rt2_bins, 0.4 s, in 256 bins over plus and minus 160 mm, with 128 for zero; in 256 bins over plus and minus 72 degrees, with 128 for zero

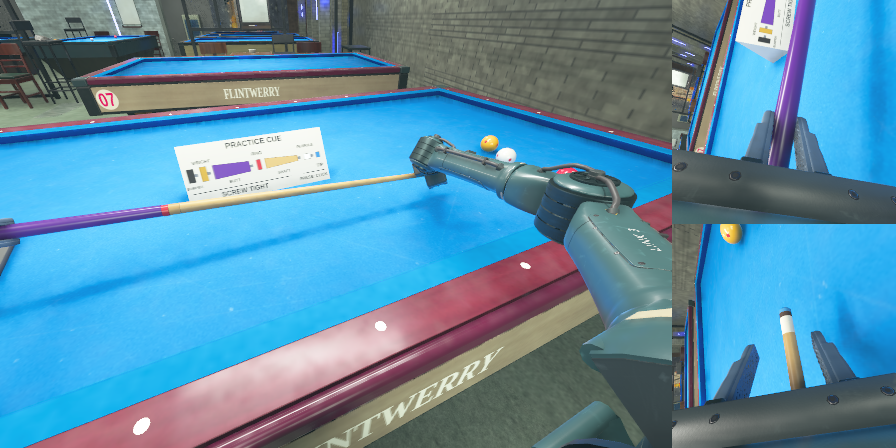R 670 -589 67, 52 -66 -55, -70 5 -72, 60. L 666 313 132, 69 -59 -42, -48 6 -87, 23. Base. Head -24 36. Camera 110 -35 416, 74 -33 -59, -41 -91 0

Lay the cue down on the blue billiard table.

0 99 117 165 128 130 128 116 123 129 125 128 133 129 254 128 128 128 128 128
